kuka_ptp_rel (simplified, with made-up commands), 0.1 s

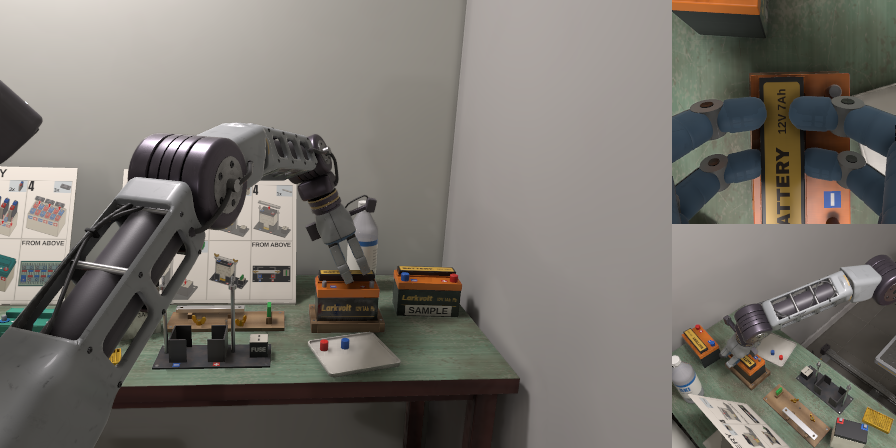R joints -66 50 49 -24 72 162, 720 667 96, 43 0 -90, 0 -100 0, 12, tips 18 -17 129, 18 11 128, -18 18 130, -18 -20 130. Torso joints 213. Camera 565 -303 454, 11 96 -25, 99 -10 4

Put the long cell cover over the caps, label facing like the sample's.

PTP_REL {A1 -0.01, A2 -0.02, A3 -0.11, A4 0.02, A5 0.13, A6 -0.05}
GRIP(28.2)
SET_thumb({thumb_x 0.0, thumb_y -2.2, thumb_z 0.2})
SET_index({index_x 0.0, index_y 3.3, index_z 0.1})
SET_middle({middle_x 0.0, middle_y 3.0, middle_z 0.0})
SET_ring({ring_x 0.0, ring_y -3.1, ring_z 1.0})
